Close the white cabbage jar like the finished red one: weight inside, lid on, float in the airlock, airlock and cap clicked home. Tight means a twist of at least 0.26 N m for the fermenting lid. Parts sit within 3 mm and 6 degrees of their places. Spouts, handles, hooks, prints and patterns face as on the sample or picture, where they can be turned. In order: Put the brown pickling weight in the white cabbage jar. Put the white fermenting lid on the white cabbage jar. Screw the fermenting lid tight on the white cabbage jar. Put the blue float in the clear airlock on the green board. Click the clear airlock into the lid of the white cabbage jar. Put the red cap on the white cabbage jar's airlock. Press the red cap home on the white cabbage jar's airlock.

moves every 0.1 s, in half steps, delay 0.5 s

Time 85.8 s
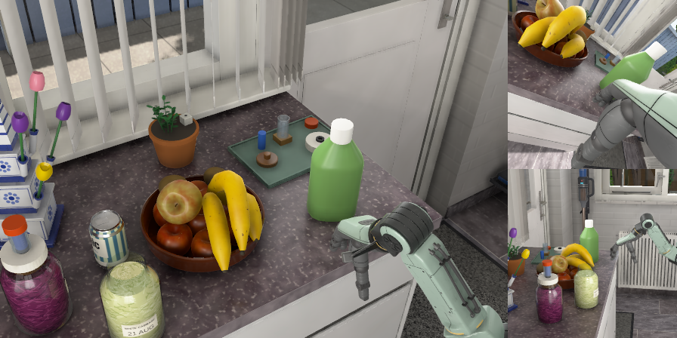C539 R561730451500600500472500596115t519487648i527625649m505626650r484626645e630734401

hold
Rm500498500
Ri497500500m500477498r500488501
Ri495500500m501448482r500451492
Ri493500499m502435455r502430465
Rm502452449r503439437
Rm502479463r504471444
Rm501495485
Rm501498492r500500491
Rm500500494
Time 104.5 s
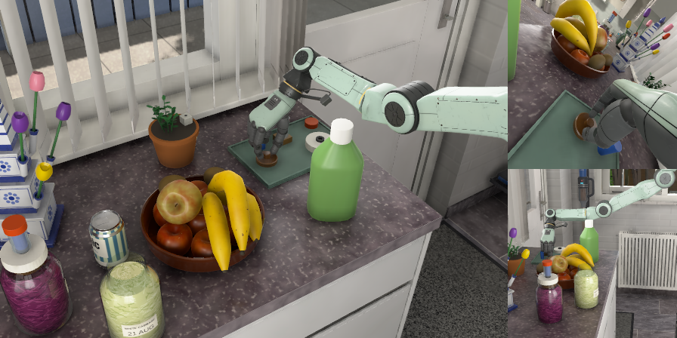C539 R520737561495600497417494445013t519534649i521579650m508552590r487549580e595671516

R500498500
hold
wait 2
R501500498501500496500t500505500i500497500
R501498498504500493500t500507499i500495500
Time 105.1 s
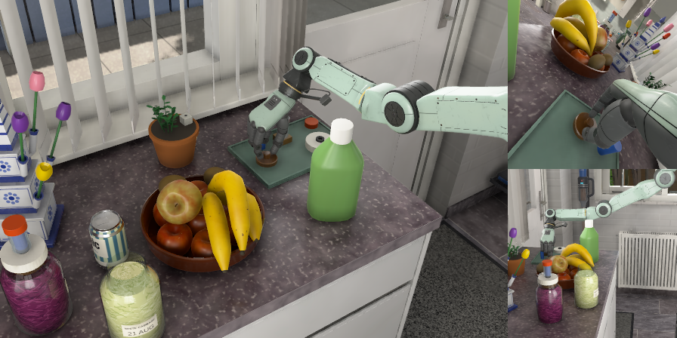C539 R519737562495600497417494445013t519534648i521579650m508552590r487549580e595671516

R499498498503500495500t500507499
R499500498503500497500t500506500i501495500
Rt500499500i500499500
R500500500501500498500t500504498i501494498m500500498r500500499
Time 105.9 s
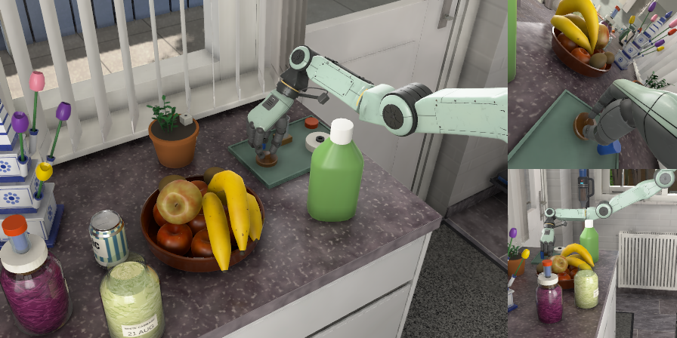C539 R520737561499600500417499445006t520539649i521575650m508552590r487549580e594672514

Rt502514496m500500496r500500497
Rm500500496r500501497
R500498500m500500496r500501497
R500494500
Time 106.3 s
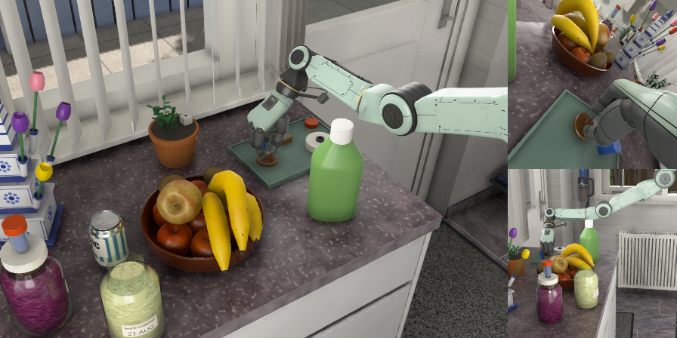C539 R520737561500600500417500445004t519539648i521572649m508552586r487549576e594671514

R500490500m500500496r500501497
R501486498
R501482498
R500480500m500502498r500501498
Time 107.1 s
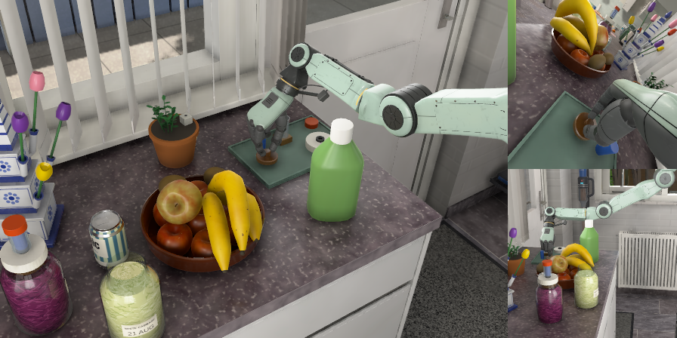C539 R520735561500600500417500445004t519539648i521572649m509552577r487550569e594672514

hold
hold
hold
hold
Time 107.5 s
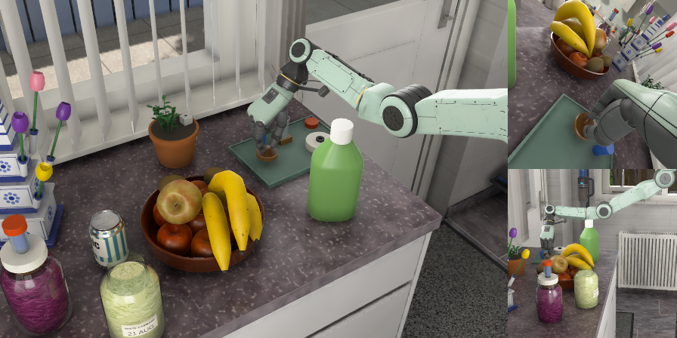C539 R520732561500600500417500445005t519539648i521572649m509554576r487551567e594672514

R500490500
R496476499
R485456496500496500500
R470440490500494500500
R451432481500492500500
R436432469500488500500
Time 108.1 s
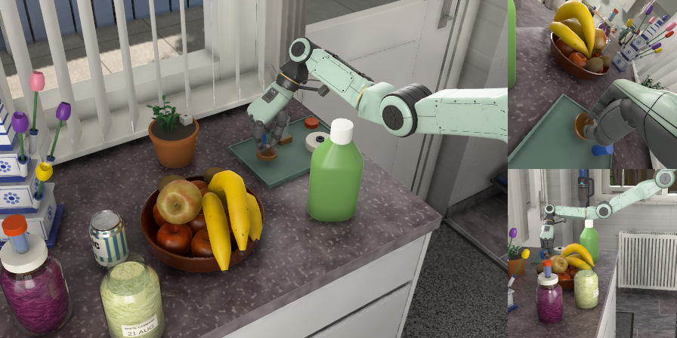C539 R519731561500600500417500445005t519539648i521572649m509554576r487551567e594672514

R430434453500490500500
R433440441500492500500
R437446432
R442448427500498500500
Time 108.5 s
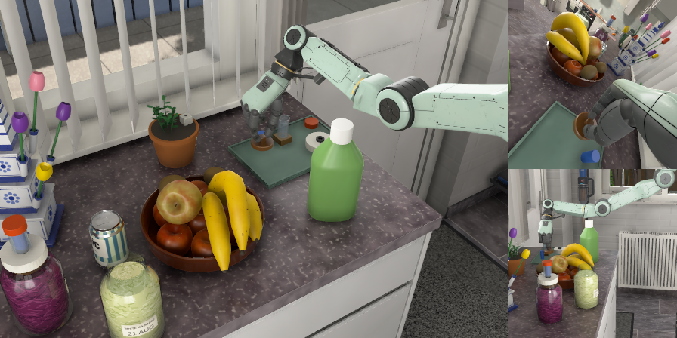C539 R515721560500600500418500442005t519539648i521572649m509554576r487551567e591668515

R448454422
R451454419
R452456415
R456456414
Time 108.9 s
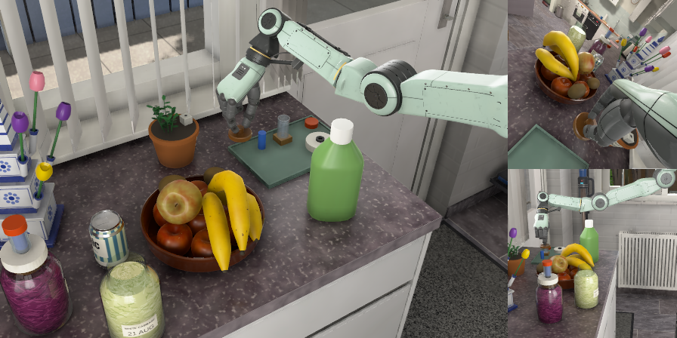C539 R499707549500600500423500436005t519539648i521572649m509554576r487551567e581657512

R459460411498502501500
R462464408498504501500t503514496
R465472404500506500500
R468478401500506500500
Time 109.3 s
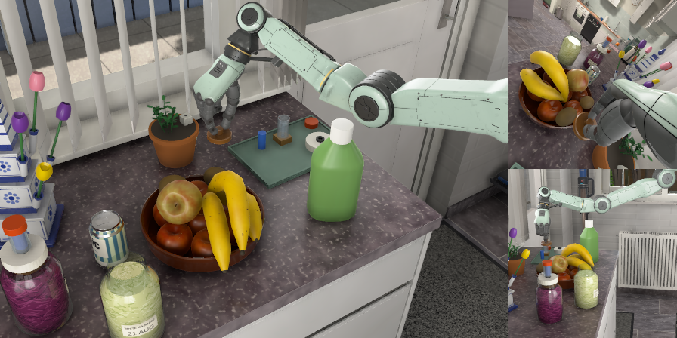C539 R488697531500600500423500436005t519539648i521572649m509554576r487551567e574659504

R470486399498506499500
R473492398498506499500
R473494398500506500500
R473498398499506502500
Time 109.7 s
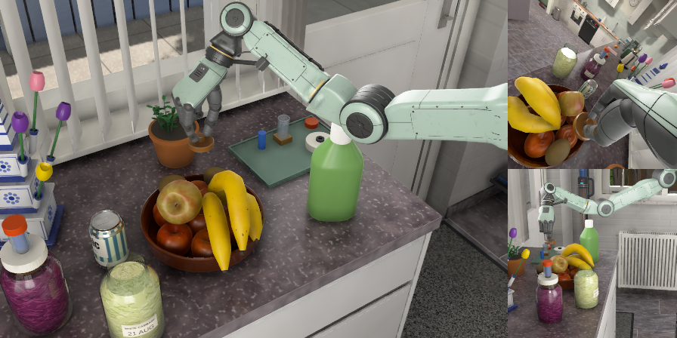C539 R479688511500600500422500438005t520539648i521572649m509554576r487551567e568662494

R473498398499506502500
R473498398500506500500
R471498397500506500500
R471498397500506500500
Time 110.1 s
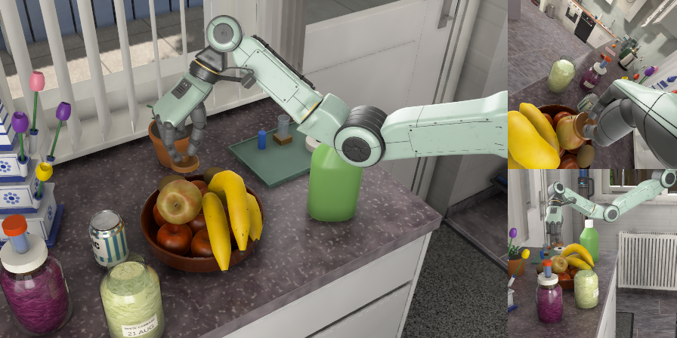C539 R472686489500600500419500442005t521539648i521572649m509554576r487551567e564667481

R470496399499508502500
R470494399499508502500
R473494398499506502500
R474498402500504500500
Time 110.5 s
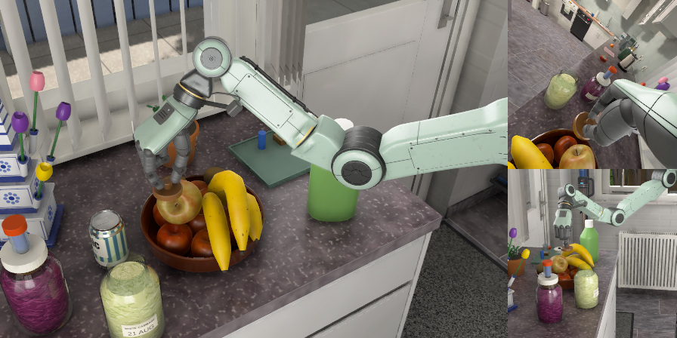C539 R465685466500600500416500446005t521539648i521572649m509554576r487551567e561670468

R476504415500504500500
R482510433499504502500
R490514460
R496514484
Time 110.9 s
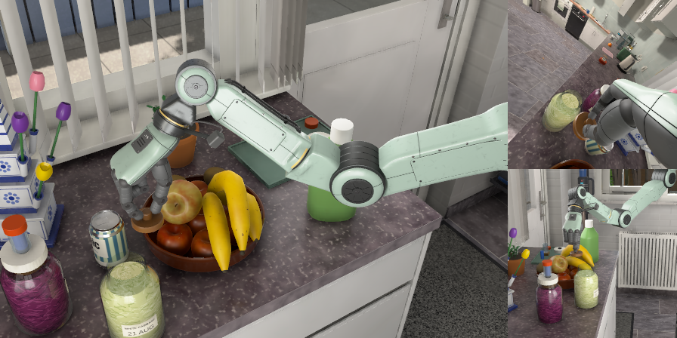C539 R459685443500600500413500451005t521539648i521572649m509554576r487551567e558669455

R499508498
R500504500
hold
hold
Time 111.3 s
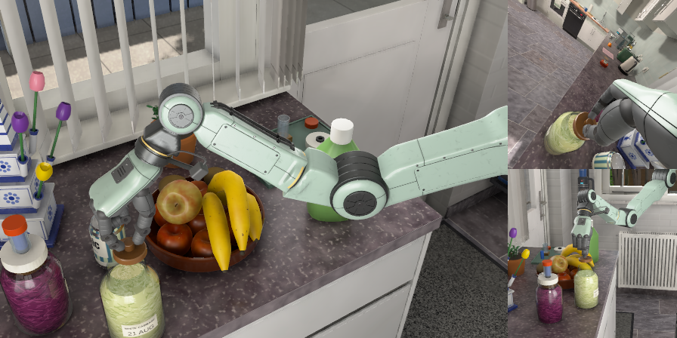C539 R454686426500600500412500453005t521539648i521572649m509554576r487551567e556667444

hold
hold
hold
hold
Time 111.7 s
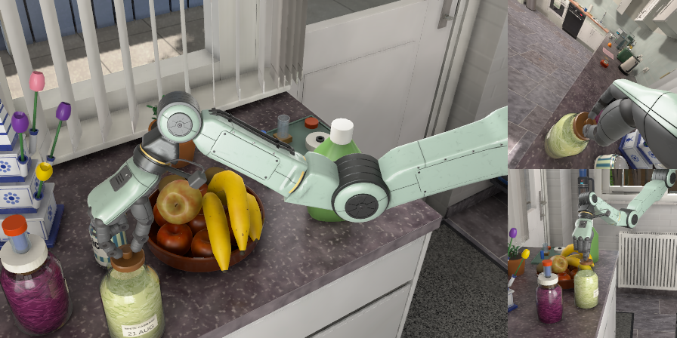C539 R453688425500600500412500453005t521539648i521572649m509554576r487551567e556667443

R496506499
R494514498
R494522500
R498528501
R500530500
R502530501
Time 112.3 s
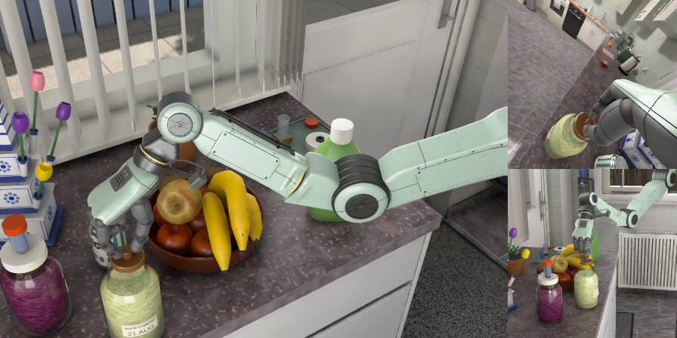C539 R453688425499600500412499453005t521539648i521572649m509554576r487551567e556668443

R502524501
R502518501
R500508500
R500504500
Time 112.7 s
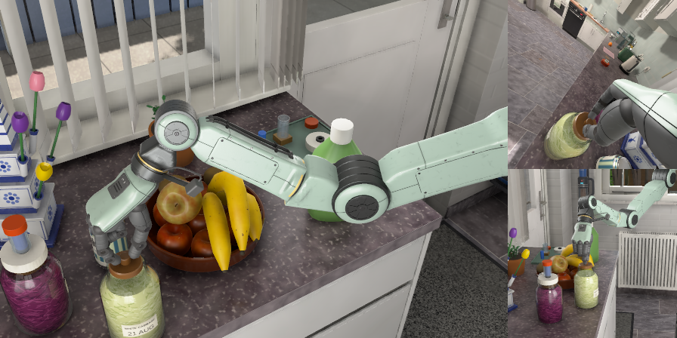C539 R452693424500600500412500453005t521539648i521572649m509554576r487551567e557668443

Rt501514496
hold
hold
hold
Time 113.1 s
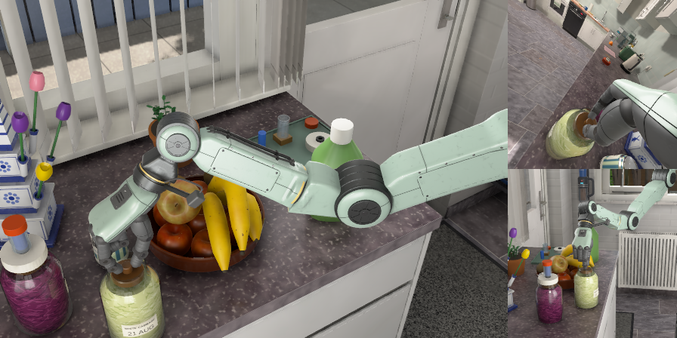C539 R452699424499600500412499453005t521539648i521572649m509554576r487551567e558671443

R502500501t500511497i501491497
Rt500504499i500497499
R500498500t500499500i500501500
R500488500
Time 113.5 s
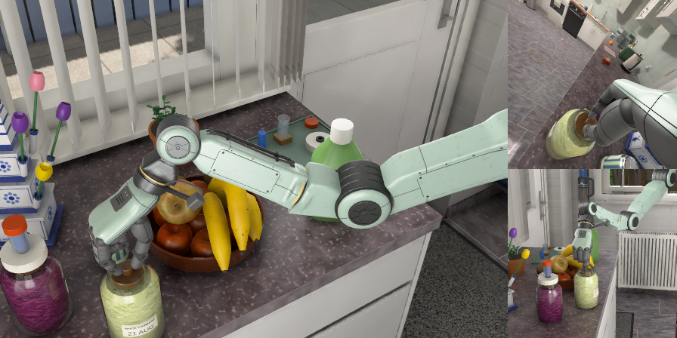C539 R452699424499600500412499453005t520539648i521572649m509554576r487551567e558671443

R500478500
R502468501t500499500m500500502r500499502
R502464501i500501500m500499506r500499506
R500472500t500499500i500502500m500496507r500497508
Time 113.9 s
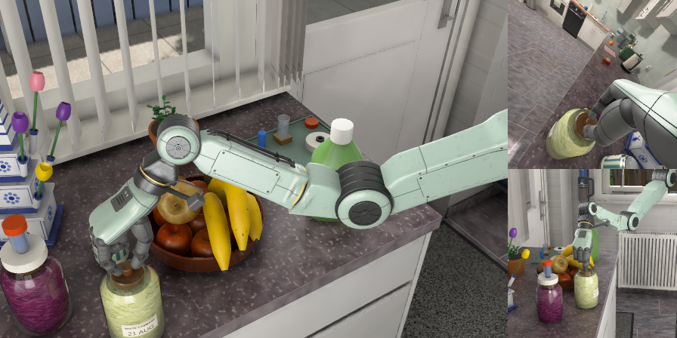C539 R452700424499600500412499453006t520539648i521573650m509554576r487551567e558671443

R500482500m499500506r500498508
Rt500499501m499500503r500499506
Rm500500503r500500504
Rm500500503
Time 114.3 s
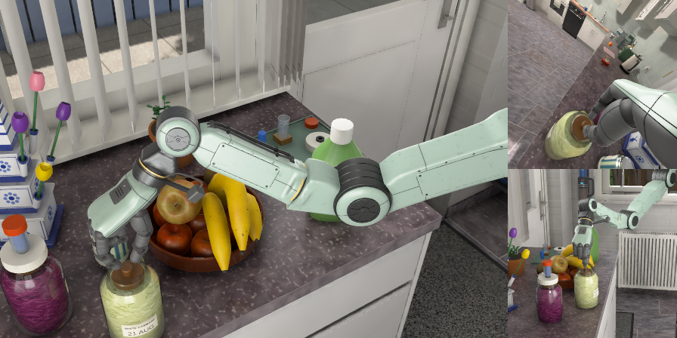C539 R452694424499600500412499453007t520538648i521574649m509554577r487551568e557670443

hold
Ri499501501m500501505r500500501
Rt500495501i500508503m500501508
Rt499480502i499523503m499506529
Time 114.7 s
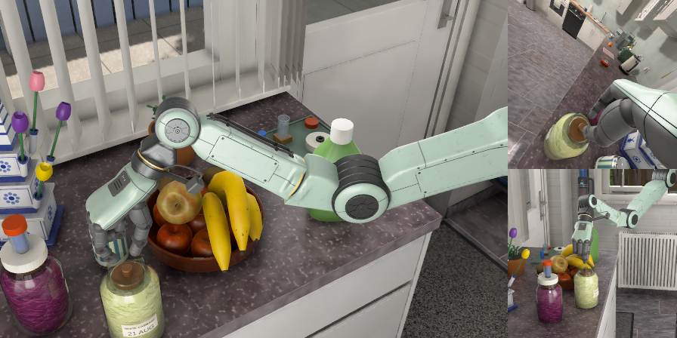C539 R452691424499600500412499453008t520537649i521576649m508553583r487548578e556668443

Rt500464501i506535501m497533552
Rt500462499i506539497m497556552
Rt501469496i507528496m501564532
Ri506514497m504544510
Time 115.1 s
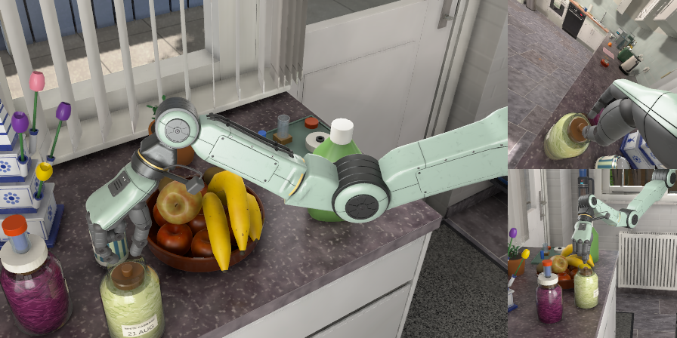C539 R452691424499600500412499453009t520536649i521577650m508552588r487548579e556668443

Rt500492498m503522501
hold
hold
R502490507t500506501i500498501m500498500
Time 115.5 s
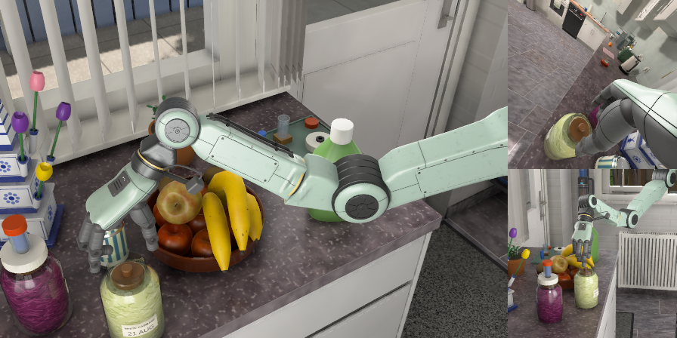C539 R452691424499600500412499453087t519499650i526617651m505593646r487548580e556668443

R504482516t500510501i500495501m500494500
R511482538500498500500t500512501i500492501m500491500
R519488561500496500500t500505500i500491500m500490500
R526496583500494500500t500504500i500490500m500495500
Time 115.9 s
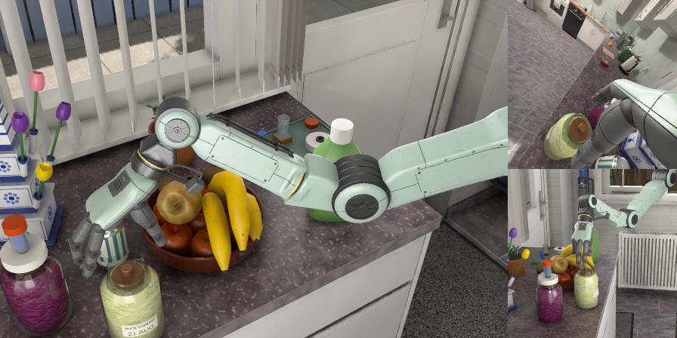C539 R452691424499600500412499453115t519487647i531625649m508625650r487548580e556668443

R528502598499494498500t500503500i500497500m500495500
R529506603499492498500i500497500m500496500
R529506603500492500500t500506501r500500499
R530506601500492500500t500501500i500501500m500499500r500500501
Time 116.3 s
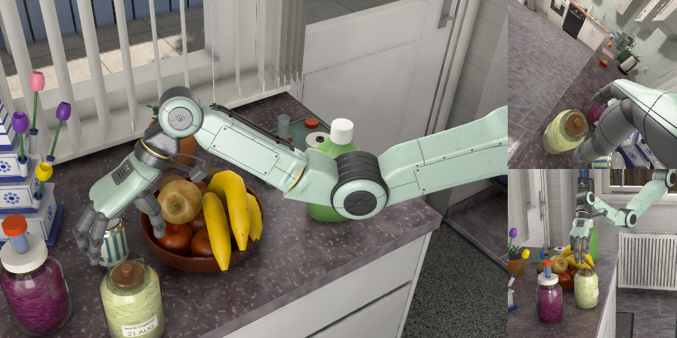C539 R454688430499600500412499452101t520498649i531618650m508618650r487548580e556667445

R530504601501492498500i500501500r500500501
R530504601501494498500t500506500i500497500m500496500r500500499
R529502603500494500500t500499500i500501500m500499500r500500499
R532502601500492500500t500499500
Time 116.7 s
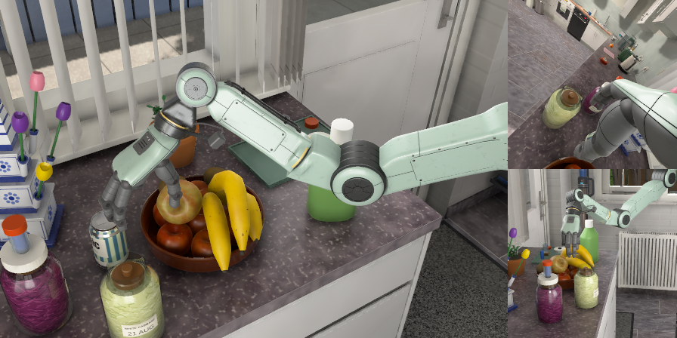C539 R460688452499600499415499448091t520502649i531611650m508612650r487548580e559670457

R532502601501492498500i500500499r500500501
R530502601501492498500
R532504601500494500500t500499500i500498500
R534506600502494501500
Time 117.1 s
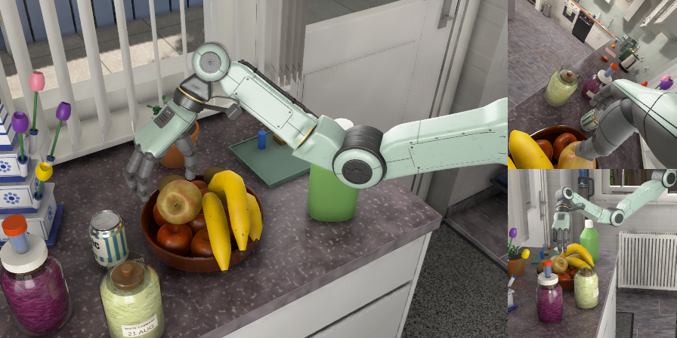C539 R467690474499600499418499443085t520506649i530610650m508609650r487548580e562671470

R537508598
R541508597500496500500
R543510596
R548512593
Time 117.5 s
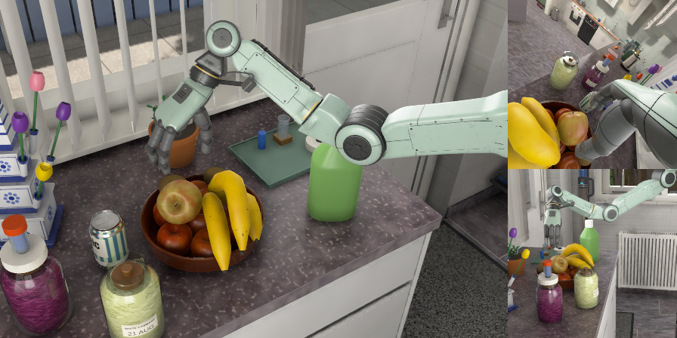C539 R473690497500600499422499438088t520503649i530610650m508610650r487548580e565667483

R553516590
R558518585
R563518583502502499500
R567524577502504499500
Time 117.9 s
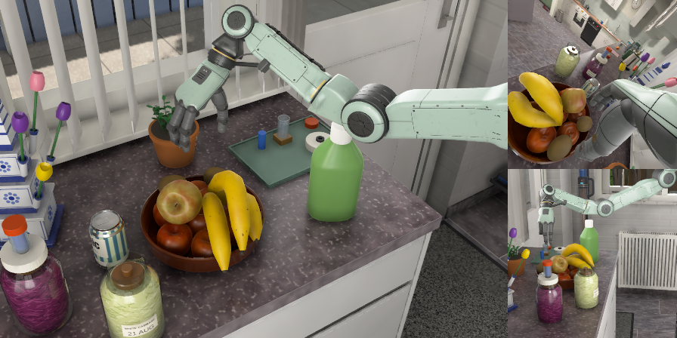C539 R482692518499600499424499435089t520502649i531610650m508610650r487548580e569662495

R570528572500506500500
R574532567500508500500
R577538563501510498500
R579542555501512498500
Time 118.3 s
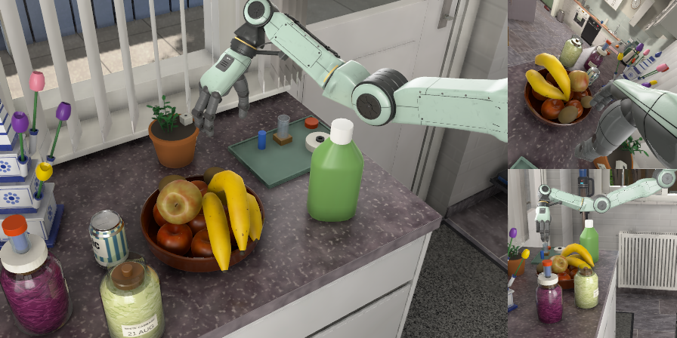C539 R494696538499600499424499435089t520502649i531610650m508610650r487548580e576659506

R580546550500512500500
R582548544500514500500
R584546542501514498500
R584546542501514498500
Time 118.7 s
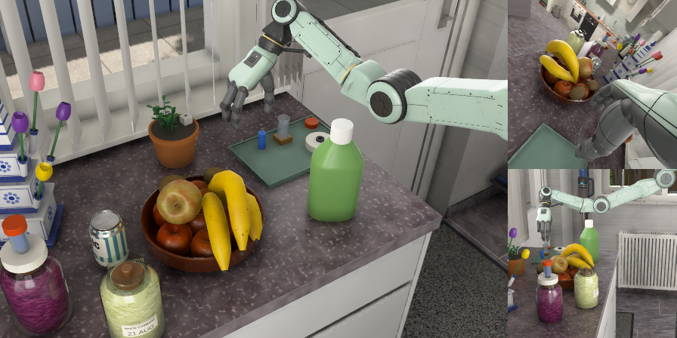C539 R510702554499600499420499439089t520502649i531610650m508610650r487548580e585663513

R584546542500514500500
R584548542500512500500
R582548542501512498500
R569546536501510498500
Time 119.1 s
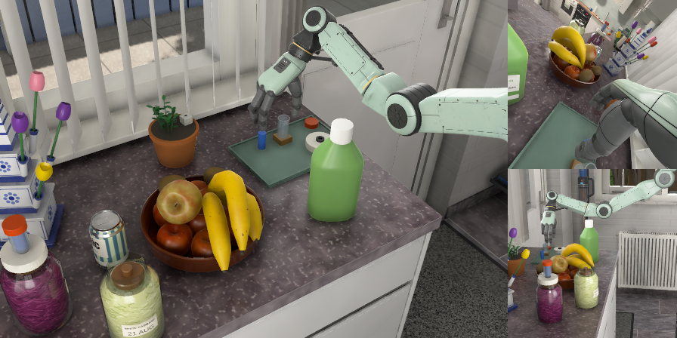C539 R528713565499600499415499448089t520502649i531610650m508610650r487548580e597673516

R553542528502508501500
R531532514
R513522505501502498500
R503512503
